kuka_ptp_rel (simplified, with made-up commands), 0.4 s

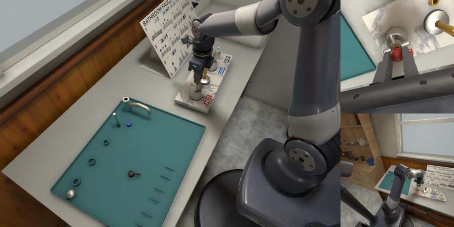R joints 24 35 87 0 59 -24, 476 -184 145, 0 1 -100, 0 -100 -1, 20. Torso joints 498. Base. Camera 250 404 749, 31 -50 -81, -86 -51 -2

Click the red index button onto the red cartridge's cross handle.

PTP_REL {A1 -0.32, A2 0.44, A3 0.13, A4 -0.28, A5 -0.08, A6 -0.06}
GRIP(0.0)
